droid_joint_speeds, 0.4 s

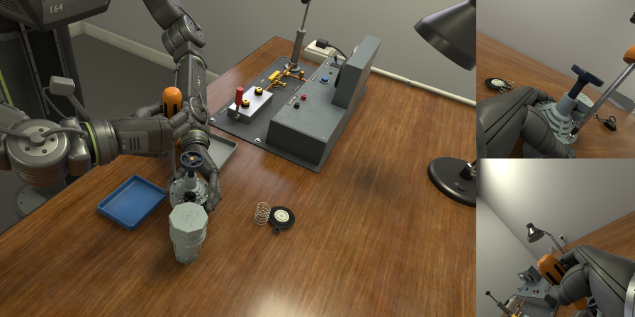R joints 91 64 -110 86 18 42 149, 564 -211 248, -16 98 -11, 98 17 5, 9, tips 14 29 103, 19 52 104, 5 49 104, -8 35 50, -18 33 45. L joints 50 -3 -70 58 -1 -12 126, 601 -223 70, 8 -95 -31, -100 -8 -1, 72, tips 11 1 104, 18 -87 105, 3 -79 107, -10 -79 103, -23 -77 90. Torso joints 638. Camera 840 -581 566, -29 69 -67, 87 49 12

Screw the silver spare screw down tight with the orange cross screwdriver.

[-1.09, 0.24, 1.27, 0.66, 1.27, -1.11, -1.46, 1.00, 0.000, 0.000, 0.000, 0.000, -0.002, 0.000, 0.000, 0.000, 0.000, 0.000, 0.003, -0.003, -0.001, 0.003, -0.004, 0.00, 0.00, 0.00, 0.00, 0.00, 0.00, 0.00, 0.30, 0.000, 0.000, 0.000, 0.000, 0.000, 0.000, -0.003, 0.000, 0.000, 0.000, 0.000, 0.000, 0.000, 0.000, 0.000, 0.000]
